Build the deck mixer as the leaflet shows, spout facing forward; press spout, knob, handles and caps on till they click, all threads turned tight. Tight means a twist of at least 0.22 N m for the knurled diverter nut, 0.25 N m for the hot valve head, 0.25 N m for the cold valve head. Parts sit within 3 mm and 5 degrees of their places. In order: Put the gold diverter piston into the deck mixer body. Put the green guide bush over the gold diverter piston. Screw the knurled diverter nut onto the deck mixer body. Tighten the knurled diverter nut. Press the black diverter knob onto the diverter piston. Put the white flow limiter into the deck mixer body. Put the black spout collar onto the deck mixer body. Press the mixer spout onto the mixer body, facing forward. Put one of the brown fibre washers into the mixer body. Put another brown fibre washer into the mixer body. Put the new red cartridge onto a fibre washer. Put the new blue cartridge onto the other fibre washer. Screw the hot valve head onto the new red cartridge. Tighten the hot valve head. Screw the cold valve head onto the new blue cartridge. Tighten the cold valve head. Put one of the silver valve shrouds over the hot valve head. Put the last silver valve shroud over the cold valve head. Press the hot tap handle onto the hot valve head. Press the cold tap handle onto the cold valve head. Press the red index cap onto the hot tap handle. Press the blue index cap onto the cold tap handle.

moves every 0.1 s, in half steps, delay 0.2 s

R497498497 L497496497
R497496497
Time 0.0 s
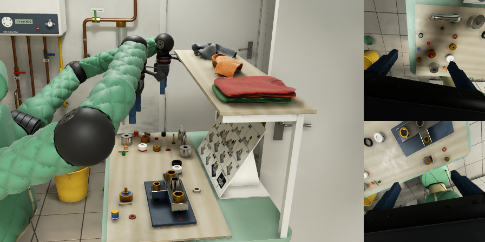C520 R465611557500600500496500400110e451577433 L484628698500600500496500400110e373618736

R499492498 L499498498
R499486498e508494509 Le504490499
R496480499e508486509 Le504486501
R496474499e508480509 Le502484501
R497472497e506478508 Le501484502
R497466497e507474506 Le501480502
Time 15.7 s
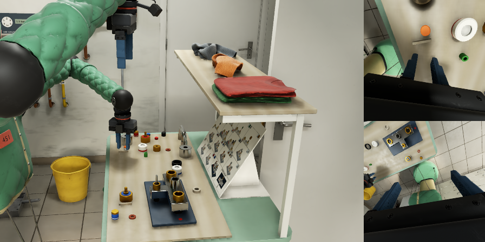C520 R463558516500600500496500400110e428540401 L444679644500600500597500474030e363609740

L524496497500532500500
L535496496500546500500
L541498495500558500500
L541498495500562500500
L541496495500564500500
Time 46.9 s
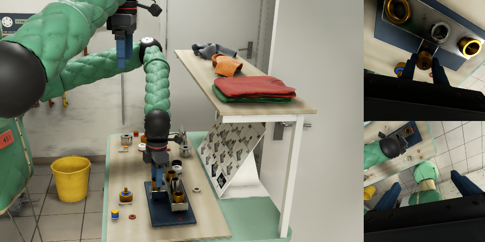C520 R463558516500600500496500400110e428539401 L484667549500600500527500404033e466576669

L495498503500616500500e504518499
L495498503500618500500
L495498503500620500500e504518499
L495498503500616500500
L497498503500618500500e504518501
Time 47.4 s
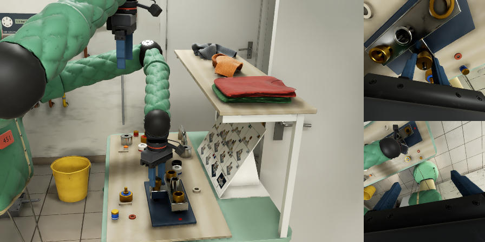C520 R463558516500600500496500400110e428539401 L484668549500600500430500429033e466579670

L497498503500616500500
L497498503500618500500e502512499
L497498503500618500500
L497498503500614500500
L497498503501618498500e504516499
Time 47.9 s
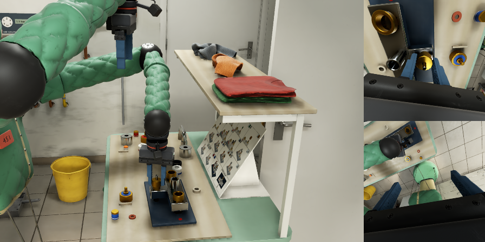C520 R463558516500600500496500400110e428540401 L483668549500600500403500525033e466582671

L497498503501616498500
L497498503501618498500e504508495
L497498503500616500500
L497498503500616500500
L497498503500616500500e503512497
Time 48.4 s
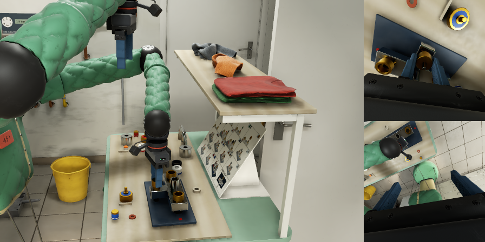C520 R463558516500600500496500400110e428539401 L483668549500600500473500596033e467584671

L497498503500616500500
L497498503500618500500
L498498501500608500510e504516499
L498498501500568500500
L498496501500514500500
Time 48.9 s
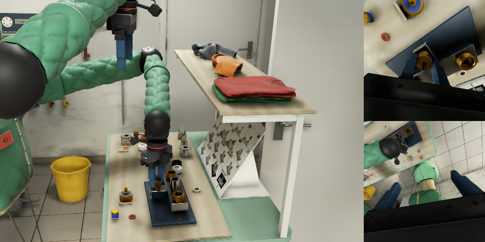C520 R463558516500600500496500400110e428540401 L483668549500600500569500573033e467587672

L498498501500454500500
L498496501500412500500e501498496
L498498501500390500500
L498496499500386500500e502494492
L498498499500382500500
